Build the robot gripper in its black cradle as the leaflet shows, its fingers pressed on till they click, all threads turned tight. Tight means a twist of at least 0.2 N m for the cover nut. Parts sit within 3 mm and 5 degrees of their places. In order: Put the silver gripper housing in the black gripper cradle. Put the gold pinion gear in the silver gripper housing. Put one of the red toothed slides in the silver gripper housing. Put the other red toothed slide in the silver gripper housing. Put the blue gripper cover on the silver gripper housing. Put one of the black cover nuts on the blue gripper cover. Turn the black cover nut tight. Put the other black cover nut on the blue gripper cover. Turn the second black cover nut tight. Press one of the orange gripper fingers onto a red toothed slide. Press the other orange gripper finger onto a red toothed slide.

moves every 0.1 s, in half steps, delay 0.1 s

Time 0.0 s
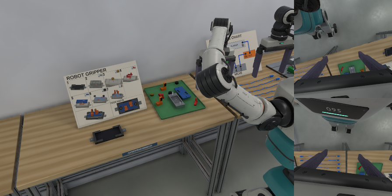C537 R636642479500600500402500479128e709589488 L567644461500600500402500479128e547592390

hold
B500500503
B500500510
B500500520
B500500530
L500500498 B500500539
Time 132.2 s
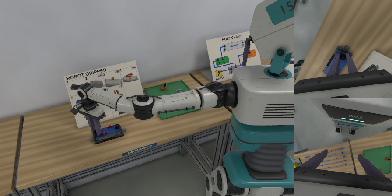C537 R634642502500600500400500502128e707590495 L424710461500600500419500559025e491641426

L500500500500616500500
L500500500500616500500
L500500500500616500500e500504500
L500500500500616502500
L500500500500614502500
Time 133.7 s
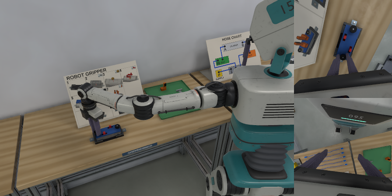C537 R634642502500600500400500502128e707590495 L425710461500600500566500425025e491642426

L500500500500616502500
L500500500500608500510
L500500500500566500506
L500500500500522500500
hold
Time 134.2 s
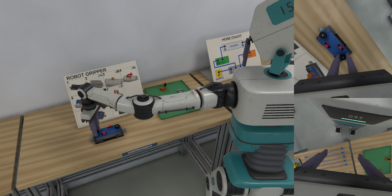C537 R634642502500600500400500502128e707591495 L424710461500600500477500403025e491642426

hold
hold
hold
hold
L500500500500450500500
L500500500500400500500e500502498
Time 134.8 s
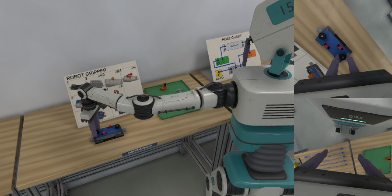C537 R634642502500600500400500502128e707591495 L425710461500600500481500402031e491642426

L500500500500386500500
L500500500500384500500
L500500500500384500500e500504498
L500500502500384500500
L500500500500384500500
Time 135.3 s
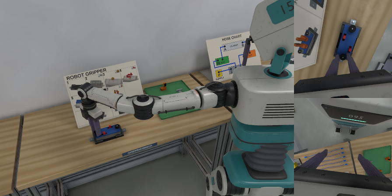C537 R634642502500600500400500502128e707590495 L424710461500600500579500439031e491642426

L500500500500384500500
L500500500502384500500e501502496
L500500500500386502500
L500500500500386500500e500504498
L500500500500384500500
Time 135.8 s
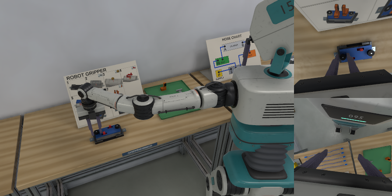C537 R634642502500600500400500502128e707590495 L425710461500600500590500544031e491641426

L500500500500384500500
L500500500500384500500e500502498
L500500500500384500500
L500500500500384500500
L500500500500384500500
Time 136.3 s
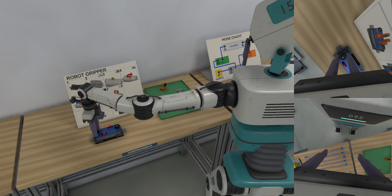C537 R634642502500600500400500502128e707590495 L424710461500600500487500599031e491641426

L500500500500384500500e498504500
L500500500500384500500
L500500502500386500500
L500498500500386500500
L500500500500384500500e498504500
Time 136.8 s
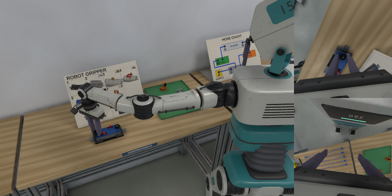C537 R634642502500600500400500502128e707590495 L425710461500600500410500543031e491641426

L500500500500384500500
L500500500500392500469
L500500500500434500500
L500500500500478500500
hold
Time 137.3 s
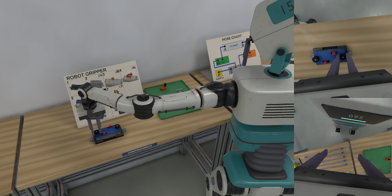C537 R634642502500600500400500502128e707590495 L424710461500600500409500459025e491641426

hold
hold
L500500500500550500500
L500500500500600500500e498506500
L500500500500614500500
L500500500500616500500
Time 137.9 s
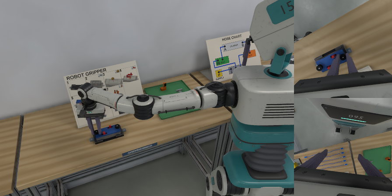C537 R634642502500600500400500502128e707590495 L424710461500600500400500507025e491641426

L500500500500616500500
L500500500500616500500e500502500
L500500500500616500500
L500500500500616500500
L500500500498616500500e500504500
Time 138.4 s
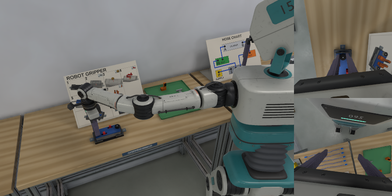C537 R634642502500600500400500502128e707590495 L424710461500600500463500593025e491641426

L500500500498616500500
L500500500500616500500
L500500500500616500500
L500500500500616500500e502504498
L500500500500616500500
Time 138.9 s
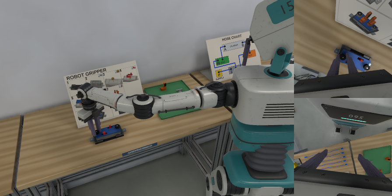C537 R634642502500600500400500502128e707590495 L424710461500600500568500574025e491641426

L500500500500614500500
L500500500500614500500e500502500
L500500500500616500500
L500500500500616500500
L500500500500616502500e501500494
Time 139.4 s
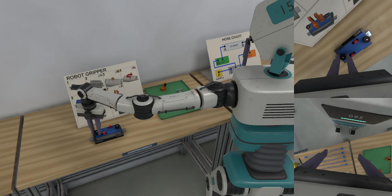C537 R634642502500600500400500502128e707590495 L424710461500600500592500462025e491641426

L500500500500618500500
L500500500500618500500
L502500502500618500500e500504498
L500500500500618500500
L500500500500610500500
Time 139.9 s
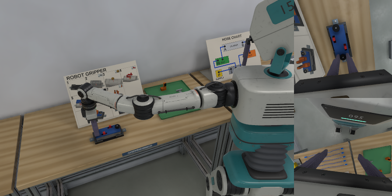C537 R634642502500600500400500502128e707590495 L425710461500600500517500401026e491642426

L500500500500568500500
hold
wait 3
L500500500500502500510
L500500500500502500506
hold
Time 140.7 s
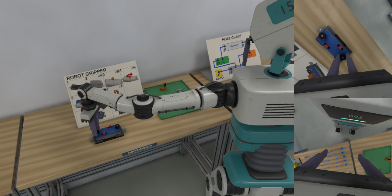C537 R634642502500600500400500502128e707590495 L424710461500600500476500403025e491641426

hold
hold
hold
hold
hold
L500476500
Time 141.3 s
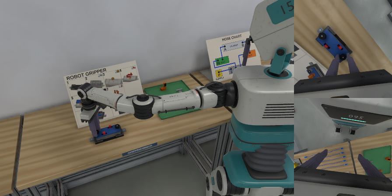C537 R634642502500600500400500502128e707590495 L424710461500600500476500403031e491641426

L507450503500498500517e503494493
L532438518500486500500e506496478
L559440539500472500500e510496467
L582464553500462500500e511500463
L598488562500454498500
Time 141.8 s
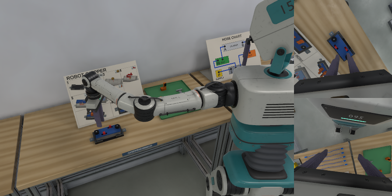C537 R634642502500600500400500502128e707590495 L433696467499600500490500400039e492640422

L605500566500450498500
L606502568500452498500
L606502568501452496500e496506509
L604502571501450496500e493508518
L601502575502448498500e490504531
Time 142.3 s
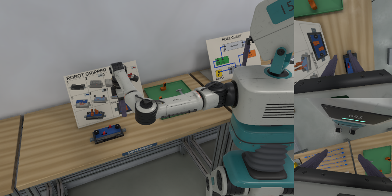C537 R634642502500600500400500502128e707590495 L465696488499600500540500409048e493641419

L598502580502448498500
L594500583502448498500
L589500586500446498500
L584502589500444498500
L579500596502444498500
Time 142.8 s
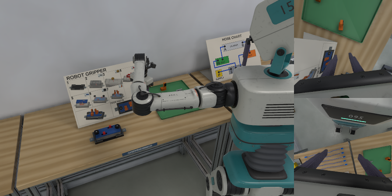C537 R634642502500600500400500502128e707590495 L488696508499600499577500436048e490641432

L569500600502444498500
L562500604502442500500
L555500609502442500500e515504611
Re500496500 L548500613502442500500e527498613
L544500614502442500500
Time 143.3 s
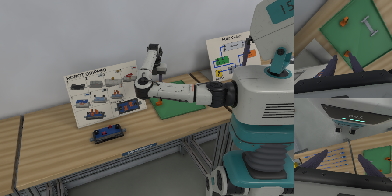C537 R634642502500600500400500502128e707590495 L506696537500600499599500487048e491643462

L542500614502442502500
L539500612502444502500
L535502603502448502500
L522518569502466502500
L509534533502484502500
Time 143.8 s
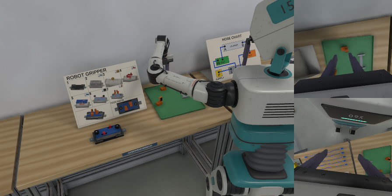C537 R634642503500600500400500502128e707590495 L518697567500600499593500537048e506642492

L500526510
hold
hold
hold
hold
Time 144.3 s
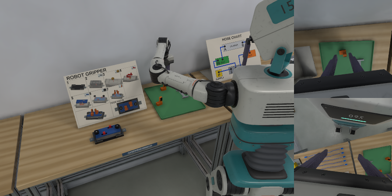C537 R634642502500600500400500502128e707590495 L518701569500600500591500541048e508644495

hold
hold
L498518500
L498538500
L498548500
L500548500
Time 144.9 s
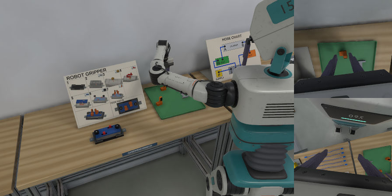C537 R634642502500600500400500502128e707590495 L518707569500600500591500541048e508645495

L500546500
L500540500
L500526502
L500512500
L500504500
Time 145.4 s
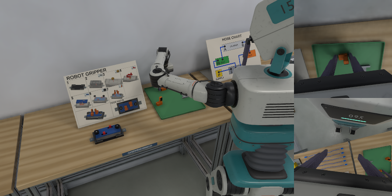C537 R634642502500600500400500502128e707590495 L518717569500600500591500541048e508650495

hold
hold
L500500500500500500478
hold
hold
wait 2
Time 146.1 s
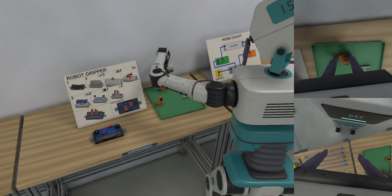C537 R634642502500600500400500502128e707590495 L518717569500600500591500541036e508650495

hold
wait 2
L500474500
L499444496500502500500
L495420475500510500500
L489414447500520500500
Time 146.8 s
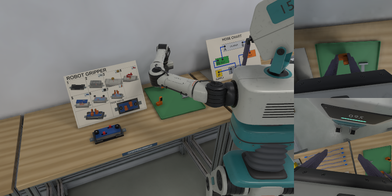C537 R634642503500600500400500502128e707590495 L517706567500600501593500538035e506646493

L480440414498532500500
L471472390498542498500
L461492381498548498500
L453500381498550498500
L444502385496548499500
